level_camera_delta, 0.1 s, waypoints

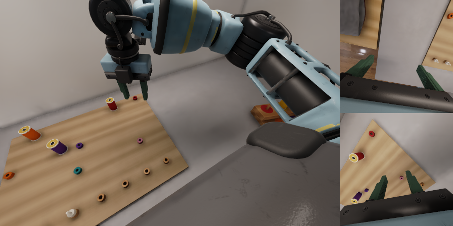R -105 268 297, 0 100 0, 100 0 -7, 48. L -545 242 -146, 0 100 0, 87 0 50, 110. Base. Head -30 50. Camera 423, 0 77 64, 100 0 0

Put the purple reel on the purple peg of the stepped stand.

R500500500500500500500 B503518506 E504499
